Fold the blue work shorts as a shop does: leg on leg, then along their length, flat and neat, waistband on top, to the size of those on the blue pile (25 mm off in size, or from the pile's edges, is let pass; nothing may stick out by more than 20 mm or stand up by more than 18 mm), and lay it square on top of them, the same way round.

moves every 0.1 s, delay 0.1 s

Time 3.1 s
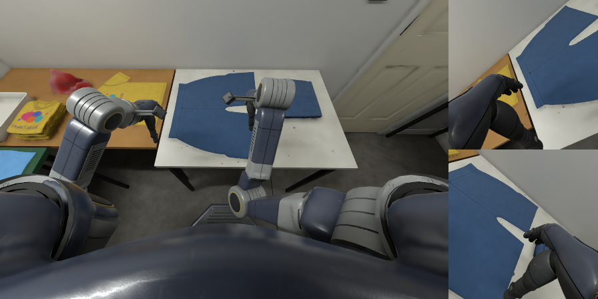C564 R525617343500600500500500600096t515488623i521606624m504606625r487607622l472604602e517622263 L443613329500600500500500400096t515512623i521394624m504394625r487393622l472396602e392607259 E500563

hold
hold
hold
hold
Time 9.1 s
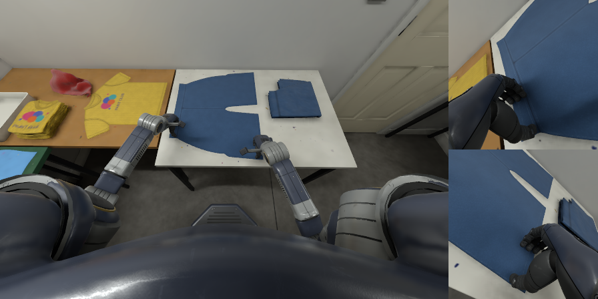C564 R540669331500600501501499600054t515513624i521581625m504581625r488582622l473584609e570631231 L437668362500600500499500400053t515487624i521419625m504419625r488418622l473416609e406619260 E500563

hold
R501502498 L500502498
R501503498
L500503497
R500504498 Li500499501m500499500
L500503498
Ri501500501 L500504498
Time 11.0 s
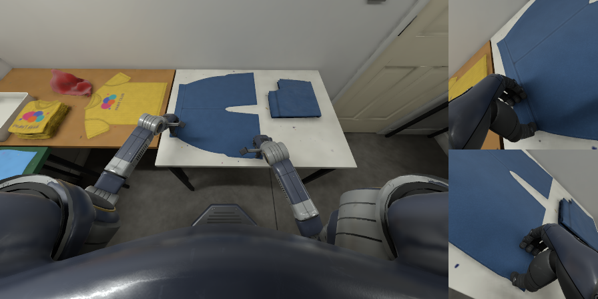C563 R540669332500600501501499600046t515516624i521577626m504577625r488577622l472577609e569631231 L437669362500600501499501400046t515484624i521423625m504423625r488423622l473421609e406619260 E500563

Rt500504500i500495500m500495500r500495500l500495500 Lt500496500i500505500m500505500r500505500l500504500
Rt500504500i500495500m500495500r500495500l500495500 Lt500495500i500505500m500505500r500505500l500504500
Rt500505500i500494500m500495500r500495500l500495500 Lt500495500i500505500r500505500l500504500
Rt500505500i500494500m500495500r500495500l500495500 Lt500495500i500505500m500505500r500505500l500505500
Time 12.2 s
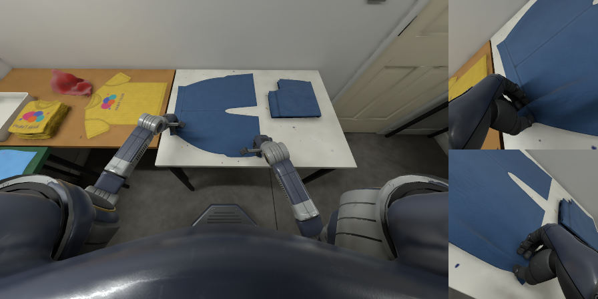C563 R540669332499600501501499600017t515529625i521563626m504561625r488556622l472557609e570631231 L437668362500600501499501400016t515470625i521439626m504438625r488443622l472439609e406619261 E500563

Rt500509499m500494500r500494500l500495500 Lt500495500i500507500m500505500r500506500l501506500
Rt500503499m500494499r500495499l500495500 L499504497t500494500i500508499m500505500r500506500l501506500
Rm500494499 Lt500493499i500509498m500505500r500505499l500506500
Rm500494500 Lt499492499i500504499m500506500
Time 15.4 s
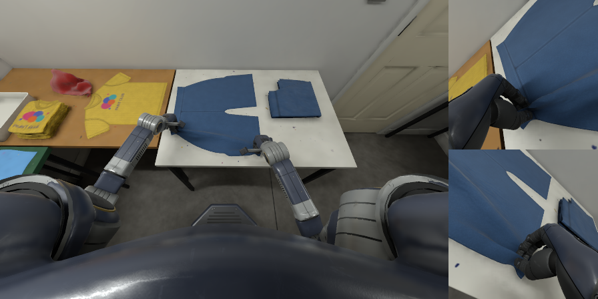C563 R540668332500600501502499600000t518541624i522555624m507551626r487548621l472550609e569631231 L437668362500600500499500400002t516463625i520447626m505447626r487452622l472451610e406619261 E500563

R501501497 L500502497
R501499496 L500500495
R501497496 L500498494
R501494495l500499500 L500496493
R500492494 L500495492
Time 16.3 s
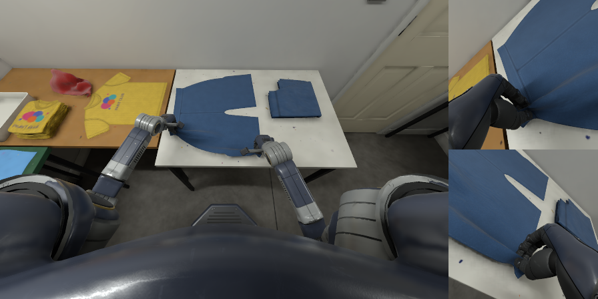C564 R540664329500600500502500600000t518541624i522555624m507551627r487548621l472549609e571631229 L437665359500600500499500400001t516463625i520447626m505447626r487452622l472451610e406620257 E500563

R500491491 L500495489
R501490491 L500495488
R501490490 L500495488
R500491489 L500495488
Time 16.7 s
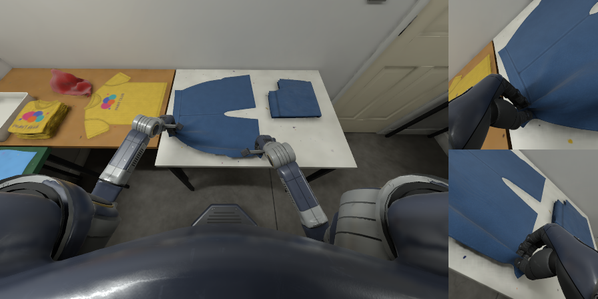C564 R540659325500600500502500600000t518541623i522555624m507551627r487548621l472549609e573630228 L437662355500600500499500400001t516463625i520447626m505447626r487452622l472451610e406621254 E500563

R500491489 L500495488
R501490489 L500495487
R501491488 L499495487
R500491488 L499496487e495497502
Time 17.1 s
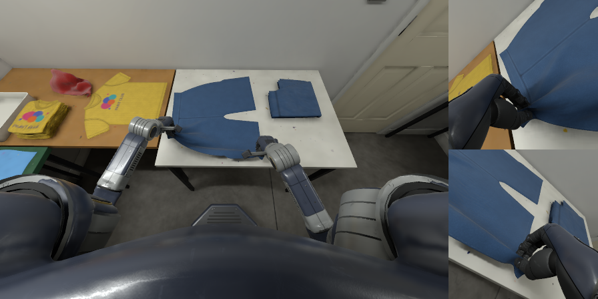C564 R540654321500600500502500600000t518541623i522555624m507551627r487548621l472549609e576629227 L437660350500600500499500400001t516463625i520447626m505447626r487452622l472451610e407622250 E500563

R501492488 L500497487
R501492488 L500497487
R500493488 L500497487
R500493488 L500498487
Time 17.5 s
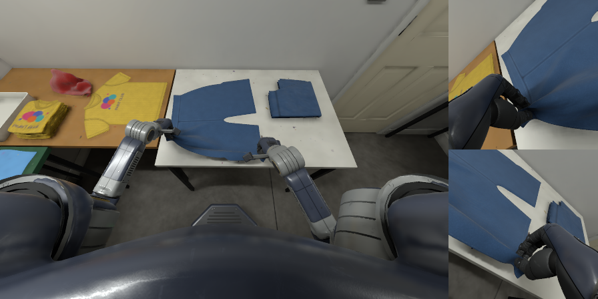C564 R540650317499600500502500600000t518541623i522555624m507551627r487548621l472549609e579627225 L437657346500600500499500400001t516463625i520447626m505447626r487452622l472451610e406622246 E500563

R501494488 L499498487
R501495489e498502504 L500499488
R500495489 L500499489
R500496490 L500499489
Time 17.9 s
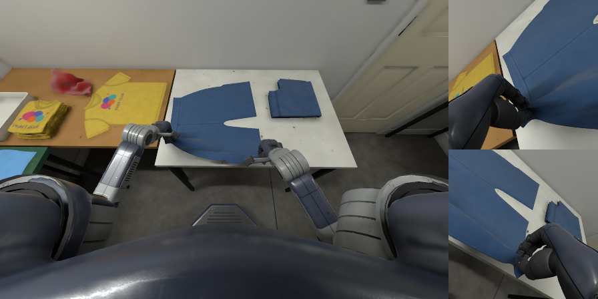C564 R540647313500600501502499600000t518541623i522555624m507551627r487548621l472549609e582626224 L437656341500600500499500400001t516463625i520447626m505447626r487452622l472451610e407623242 E500563

R501497491 L499500490
R500498492 L499501491
R500498493 L499501492
hold
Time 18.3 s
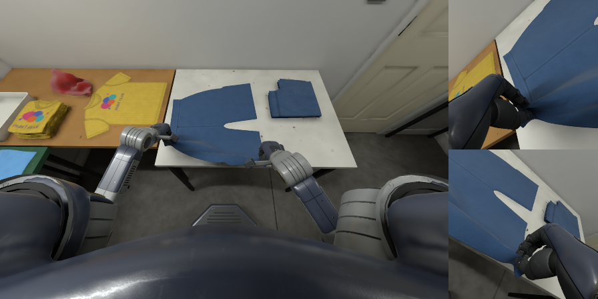C564 R540645310499600500502500600000t518541623i522555624m507551627r487548621l472549609e584624223 L437656338500600500499500400001t516463625i520447626m505447626r487452622l472451610e408623238 E500563

hold
hold
L500501497
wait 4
R500501498 L500500498
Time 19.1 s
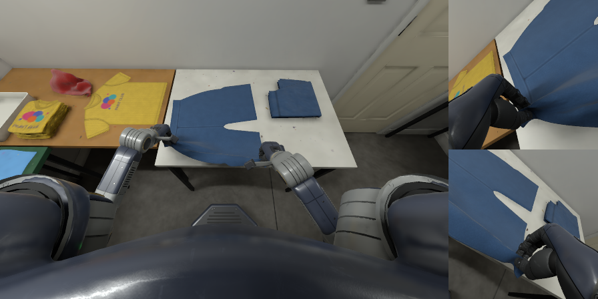C564 R540644309499600500502500600000t518541623i522555624m507551627r487548621l472549609e584624223 L437655337500600500499500400001t516463625i520447626m505447626r487452622l472451610e408622238 E500563

R500497501 L500499499
R500493505 L500497500
R499491507 L499496502
R499490508 L499495503
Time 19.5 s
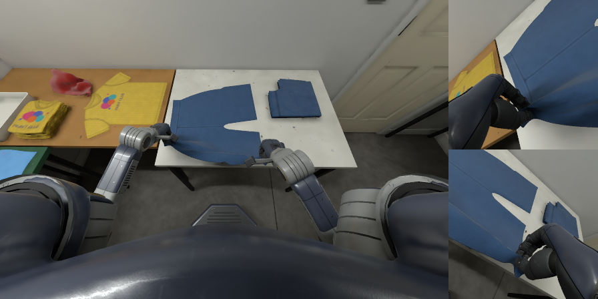C563 R540642311499600500502500600000t518541623i522555624m507551627r487548621l472549609e581626224 L437654338500600500499500400001t516463625i520447626m505447626r487452622l472451610e407622239 E500563

R500489509 L499495503
R500488511 L500495503
R499487512500499499500 L499494504
R499486513 L499493504
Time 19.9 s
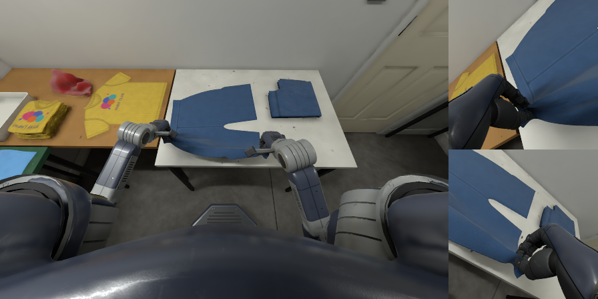C564 R539636317500600500502500600000t518541623i522555624m507551627r487548621l472549609e570631230 L437652341500600500499500400001t516463625i520447626m505447626r487452622l472451610e406622242 E500563

R499486514 L499493505
R500485514 L499493506
R500485516 L499493506
R499485517 L500493506
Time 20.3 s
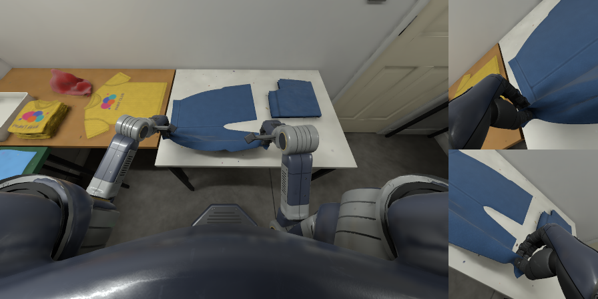C564 R539629323500600500501500600000t518541623i522555624m507551627r487548621l472549609e549634241 L436648344500600500499500400001t516463625i520447626m505447626r487452622l472451610e405621246 E500563

R499485518e449486537 L500493507
R499484519e456483538 L500492508
R499484519 L499491509
R500483520 L500492509
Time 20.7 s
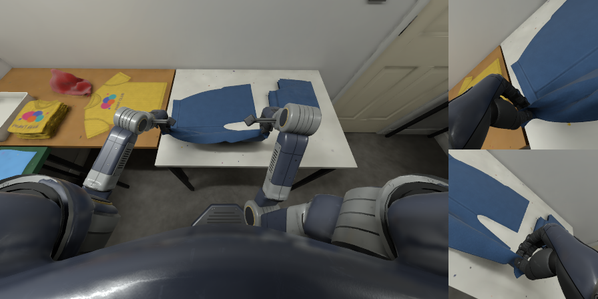C564 R538622332500600500501500600000t518541623i522555624m507551627r487548621l472549609e530630254 L436644348500600500499500400001t516463625i520447626m505447626r487452622l472451610e403619252 E500563

R500484521 L500492510
R500486522 L500493510
R499488523 L500494511
R499489524 L500495511
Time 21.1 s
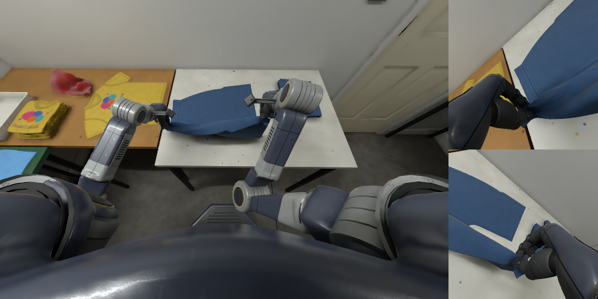C564 R538615342500600500501500600000t518541623i522555624m507551627r487548621l472549609e521623267 L436641353500600500499500400001t516463625i520447626m505447626r487452622l472451610e401616258 E500563

R499490525 L499495512
R500491526 L499495512
R499492527 L500496513
R500493528 L500497513e498487523
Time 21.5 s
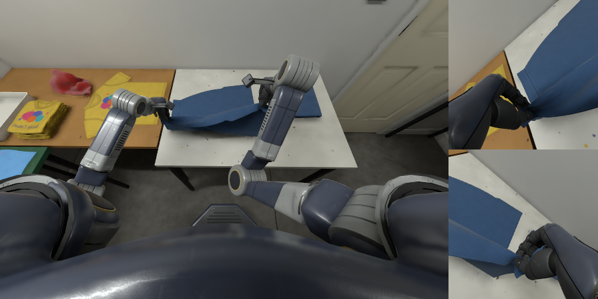C564 R537611354500600500501500600000t518541623i522555624m507551627r487548621l472549609e518616277 L436639359500600500499500400001t516463625i520447626m505447626r487452622l472451610e399613264 E500563

R500496527 L499498513
R499499527e499483520 L500499513
R499501526 L500500513
R499502526 L500501512
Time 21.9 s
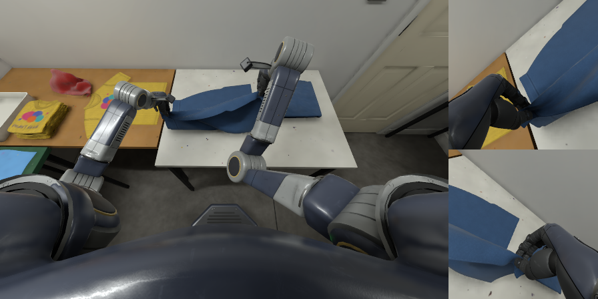C564 R537610367500600500501500600000t518541623i522555624m507551627r487548621l472549609e517609285 L435638366500600500499500400001t516463625i520447626m505447626r487452622l472451610e399609270 E500563

R500503526 L500501512
R500503525 L500501512
R500503524 L500502511
R500503523 L500502510
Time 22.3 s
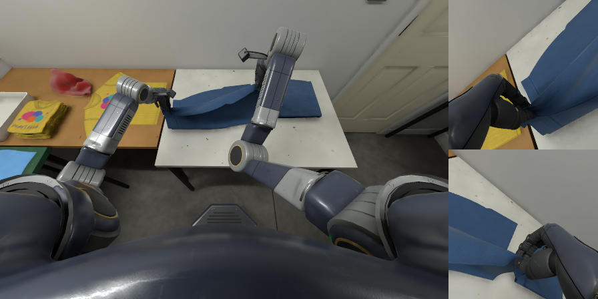C564 R536611379500600500501500600000t518541623i522555624m507551627r487548621l472549609e518605291 L435639372500600500499500400001t516463625i520447626m505447626r487452622l472451610e399607275 E500563

R500504521 L499502510
R500506520 L500503509
R500507518 L500504508
R500508517 L500504508
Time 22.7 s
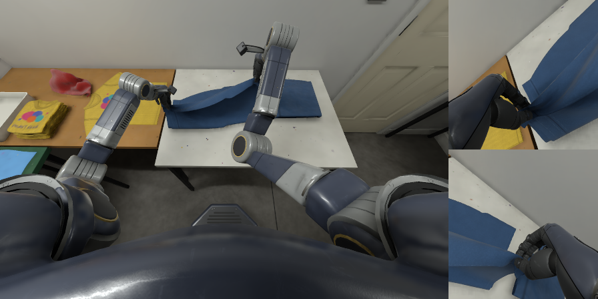C564 R536613390500600500501500600000t518541623i522555624m507551627r487548621l472549609e520600296 L435640377500600500499500400001t516463625i520447626m505447626r487452622l472451610e401606278 E500563

R500509516 L500504508
R501509515 L500504507
R500509513 L501505506
R500509511 L501505505
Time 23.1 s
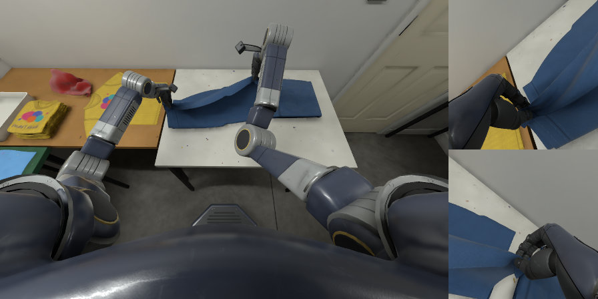C564 R535617397500600500501500600000t518541623i522555624m507551627r487548621l472549609e522598299 L434642381500600500499500400001t516463625i520447626m505447626r487452622l472451610e402605281 E500563

R500509510 L501504504e505492514
R501508509 L500504503
R501507507 L500504503
R501506506 L500503502
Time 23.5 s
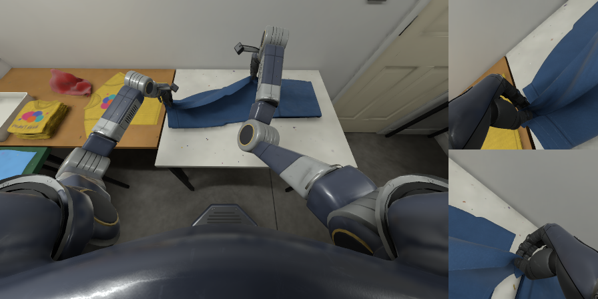C564 R535621403500600500501500600000t518541623i522555624m507551627r487548621l472549609e525596302 L434644384500600500499500400001t516463625i520447626m505447626r487452622l472451610e402604283 E500563

L501501500
hold
R501500497
hold
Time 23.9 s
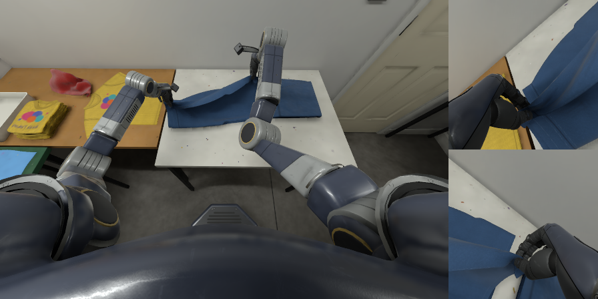C564 R535622404500600500501500600000t518541623i522555624m507551627r487548621l472549609e526595302 L434644385500600500499500400001t516463625i520447626m505447626r487452622l472451610e403603284 E500563

hold
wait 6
R501500497
R501500496 L500500497 B501500500
R501500494 L500500495 B503500500
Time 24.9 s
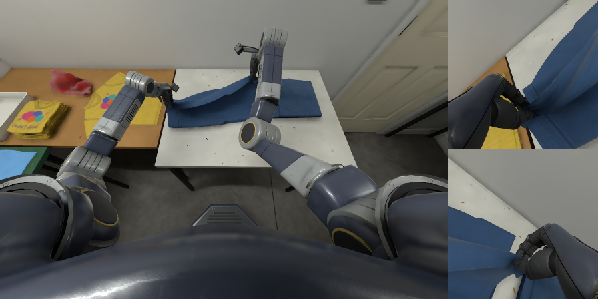C564 R535622404500600500501500600000t518541623i522555624m507551627r487548621l472549609e526595302 L434644385500600500499500400001t516463625i520447626m505447626r487452622l472451610e403603284 E500563

R501501493 L501501493 B504500500
R501501493 L501501493 B505500500
R501500492 L500500492 B507500500
R501499491e500494504 L500500490 B508500500
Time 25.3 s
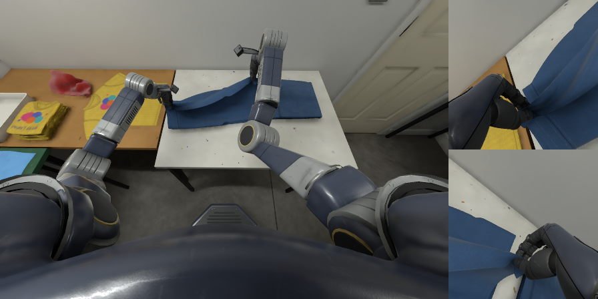C564 R535622402500600500501500600000t518541623i522555624m507551627r487548621l472549609e525596301 L434644383500600500499500400001t516463625i520447626m505447626r487452622l472451610e403604282 E500563

R500501490 L501501490 B508500500
R500500488 L501501489 B509499500
R501500487 L500499487 B511499500
R502500487 L501500486 B512500500
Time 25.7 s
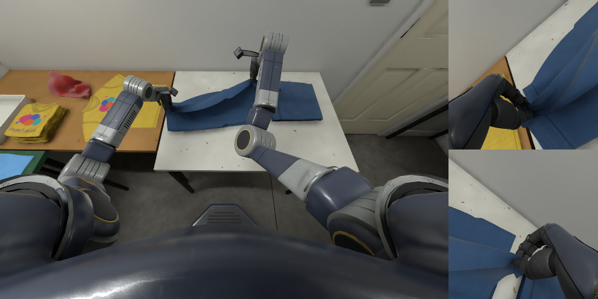C564 R535622399500600500501500600000t518541623i522555624m507551627r487548621l472549609e523598298 L434644379500600500499500400001t516463625i520447626m505447626r487452622l472451610e402606279 E500563

R502502486 L501501486 B512500500
R500501485 L500501486 B513500500
R500500484 L500500484 B514499500
R501500484 L500500483e498499499 B515499500
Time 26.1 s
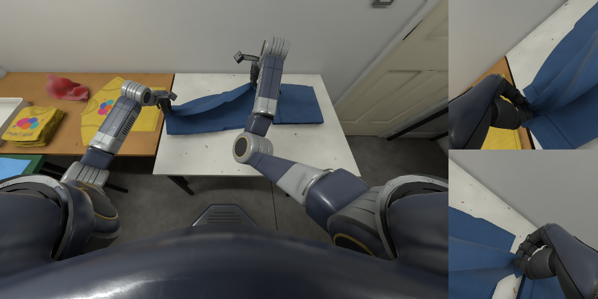C564 R534622393500600500501500600000t518541624i522555624m507551627r487548621l472549609e521602295 L434644374500600500499500400001t516463625i520447626m505447626r487452622l472451610e401609274 E500563

R501501484 L500501483 B515500500
R501500483 L500501483 B516500499
R500500482 L500501482 B516499499
R500500482 L500500482 B516499500
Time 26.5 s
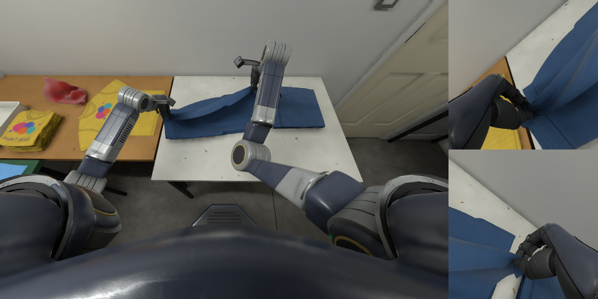C564 R534622387500600501501499600000t518541623i522555624m507551627r487548621l472549609e520606291 L434644367500600500499500400001t516463625i520447626m505447626r487452622l472451610e400611268 E500563

R501501484 L501500483 B515500500
R499502486 L499501485 B515500500
R498503487 L498503487 B516500500
R500503488 L499503488 B517500500
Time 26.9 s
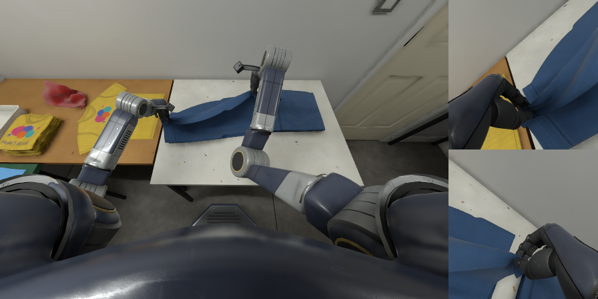C563 R534621383500600501501499600000t518541624i522555624m507551627r487548621l472549609e519609292 L433644363500600501499501400001t516463625i520447626m505447626r487452622l472451610e400613269 E500563

R501502487 L501501487 B518499500
R501500484 L502499484e500503487 B518499500
R502498482 L501498482e499503487 B517499500
R501498482 L500498482 B515500500
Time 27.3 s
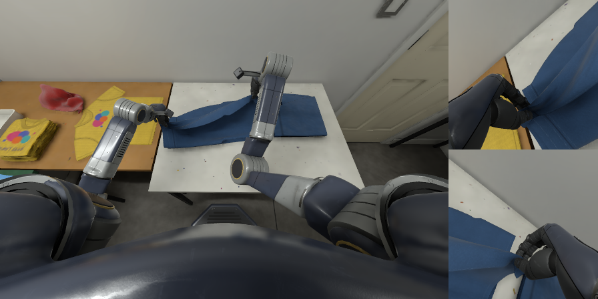C563 R534622376500600500501500600000t518541624i522555624m507551627r487548621l472549609e519612287 L433645356500600500499500400001t516463625i520447626m505447626r487452622l472451610e401616261 E500563

R500498484e497504492 L500499484 B515500500
R500499485e497503492 L500499485 B514500500
R500500486 L500500486 B514499500
R501500487 L501500487 B513499500
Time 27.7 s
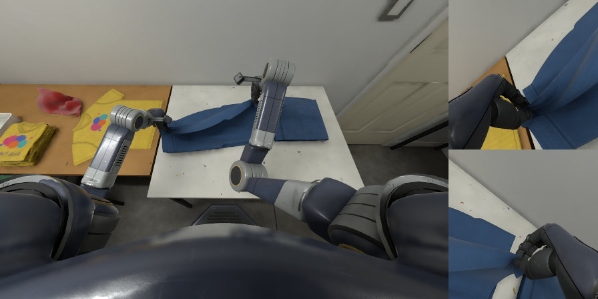C563 R534622370500600500501500600000t518541623i522555624m507551627r487548621l472549609e519615283 L433645350500600500499500400001t516463625i520447626m505447626r487452622l472451610e402618256 E500563

R501499487 L501499487 B512500500
R501499488 L500499488 B511500500
R500499488 L499499488 B510500499
R500499490 L500499490 B509500500
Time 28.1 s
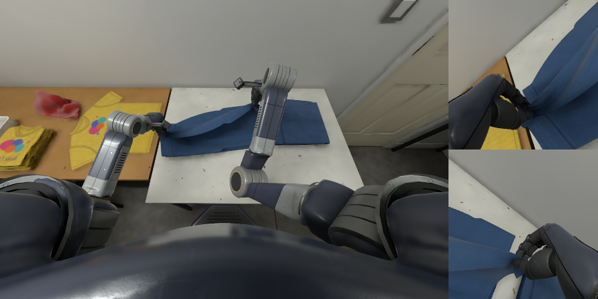C563 R533622365500600500501500600000t518541623i522555624m507551627r487548621l472549609e519617280 L432645345500600500499500400001t516463625i520447626m505447626r487452622l472451610e403620251 E500563

R501499491 L501499491 B509500500
R501499492 L501499492 B508499500
R501500494 L501499493 B506499500
R501500495 L501499494 B504500500
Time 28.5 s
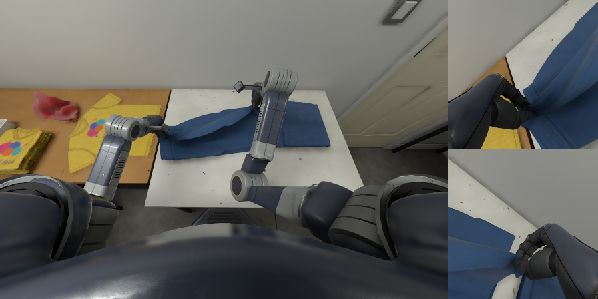C563 R533622362501600500501500600000t518541623i522555624m507551627r487548621l472549609e519618277 L433645342500600500499500400001t516463625i520447626m505447626r487452622l472451610e405621247 E500563

R501499495 L501499495 B503500500
R501499496 L500499496 B502500500
R501499497
hold
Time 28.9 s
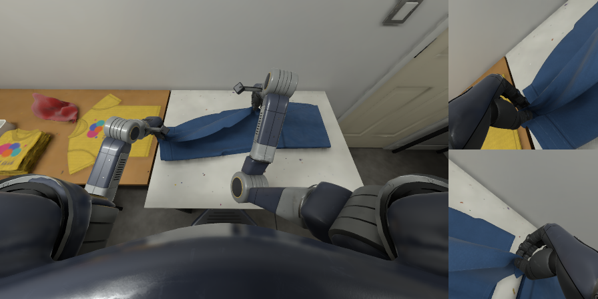C563 R533622360500600500501500600000t518541623i522555624m507551627r487548621l472549609e519619277 L432644341500600500499500400001t516463625i520447626m505447626r487452622l472451610e406621246 E500563

hold
hold
hold
hold
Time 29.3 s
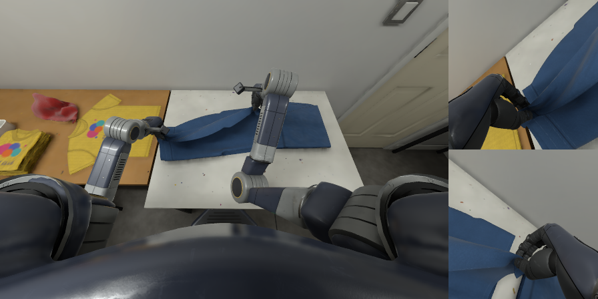C563 R533622360500600500501500600000t518541623i522555624m507551627r487548621l472549609e519619277 L432644341500600500499500400001t516463625i520447626m505447626r487452622l472451610e405621246 E500563

hold
hold
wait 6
R501500502 L501500500
R501501505 L501500501
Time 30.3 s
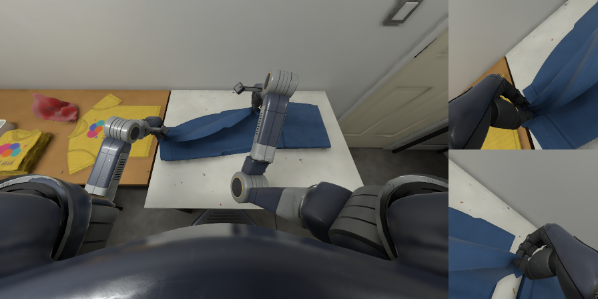C563 R533622360500600500501500600000t518541623i522555624m507551627r487548621l472549609e519619277 L432644341500600500499500400001t516463625i520447626m505447626r487452622l472451610e405621246 E500563

R501502508 L501501502
R501503510 L501502503
R501504511 L500502504
R501505512 L500503504
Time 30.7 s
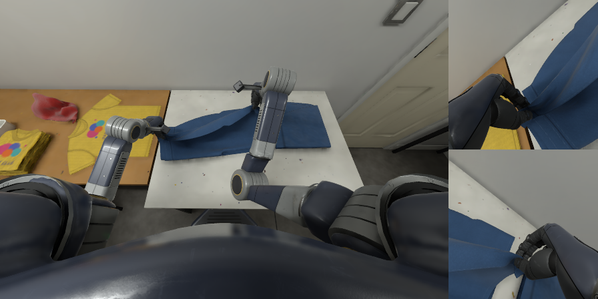C563 R533623364500600500501500600000t518541623i522555624m507551627r487548621l472549609e519618279 L433645342500600500498500400001t516463625i520447626m505447626r487452622l472451610e405621247 E500563

R501506513 L501503504
R501508513 L501503504
R501509513 L500504504
R501509513 L501505505
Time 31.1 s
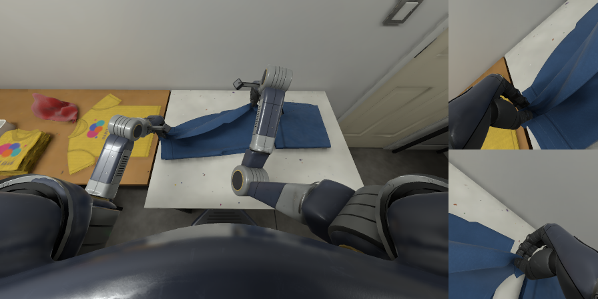C563 R533626370500600500501500600000t518541623i522555624m507551627r487548621l472549609e520617281 L433647344500600500499500400001t516463625i520446626m505447626r487452622l472451610e405621249 E500563

R501510513 L501505505
R501512513 L501505504
R501513512 L501505503
R501513511 L501505503
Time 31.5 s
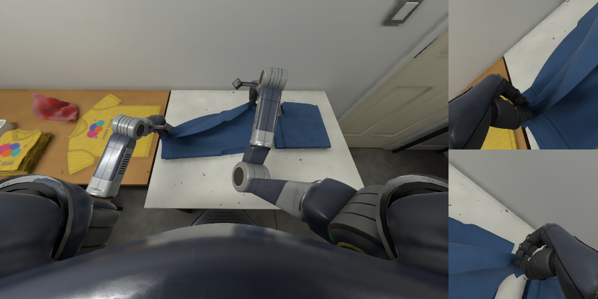C563 R533631376500600500501500600000t518541624i522555624m507551627r487548621l472549609e521616283 L433650347500600500499500400001t516463625i520446626m505447626r487452622l472451610e406621250 E500563

R502513510 L500505503
R501513509 L500505503
R501512507 L500504502
R501510506 L501504502
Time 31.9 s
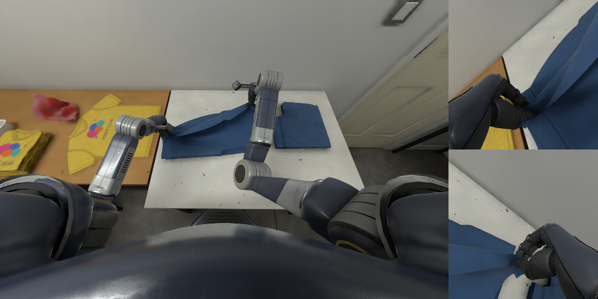C563 R533638381500600500501500600000t518541624i522555624m507551627r487548621l472549609e522616285 L433652348500600500499500400001t516463625i520446626m505447626r487452622l472451610e406621251 E500563

R501509505 L501503501
R501507504 L501502501
L500501500
R501500500
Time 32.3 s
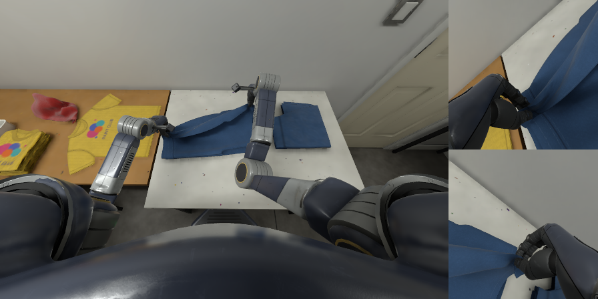C563 R533642384500600500501500600000t518541624i522555624m507551627r487548621l472549609e523616286 L433654350500600500499500400001t516463625i520446626m505447626r487452622l472451610e407622251 E500563

hold
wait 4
R501498499
hold
hold
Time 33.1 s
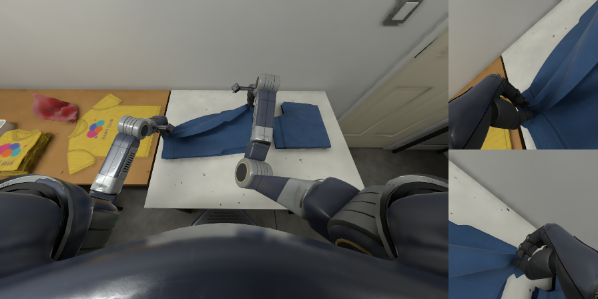C563 R533642384500600500501500600000t518541624i522555624m507551627r487548621l472549609e523616286 L433654350500600500499500400001t516463625i520446626m505447626r487452622l472451610e407622251 E500563

hold
R501496496 L501498497
R501493492 L501496496
R501491490 L501495495
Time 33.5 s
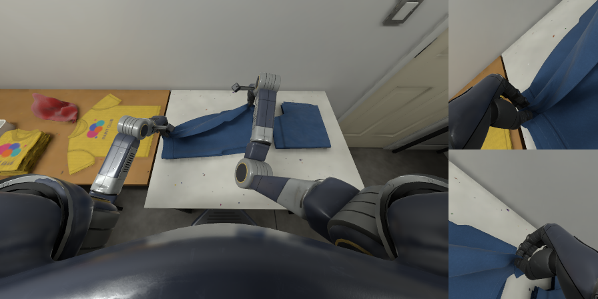C563 R533641383500600500501500600000t518541624i522555624m507551627r487548621l472549609e523616285 L433654349500600500499500400001t516463625i520446626m505447626r487452622l472451610e407622251 E500563

R502491488e496500497 L500494494
R502490487 L500494493
R501488485 L501494492
R501487484 L501493492500499500500
